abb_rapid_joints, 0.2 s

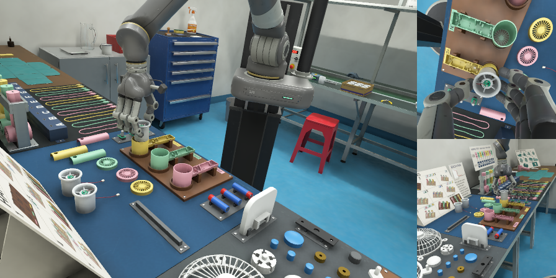R joints 21 37 -37 113 18 53 -72, 352 -369 111, -4 7 -100, 94 -34 -7, 46, tips 0 -36 176, 30 33 178, 0 34 178, -30 33 178. Torso joints 810. Base. Camera 1206 -52 502, -90 -10 -42, -16 98 12
MoveAbsJ [21.2,37.1,-37.3,113.5,17.6,52.7,-71.6], vmax, fine, tool0;
g_MoveTo 45.9;
Set_thumb [0.0,-35.7,176.0];
Set_index [30.3,33.2,178.3];
Set_middle [0.0,33.5,178.3];
Set_ring [-30.3,33.0,177.9];
Set_torso [810.1];
Set_base [0.0,0.0,0.0];

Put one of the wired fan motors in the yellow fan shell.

MoveAbsJ [21.0,37.5,-37.6,113.6,18.6,52.7,-69.6], vmax, fine, tool0;
g_MoveTo 44.1;
Set_thumb [0.0,-34.2,175.2];
Set_index [30.3,33.2,178.4];
Set_middle [0.0,32.4,178.1];
Set_ring [-30.3,32.8,177.8];
Set_base [0.1,0.0,0.0];
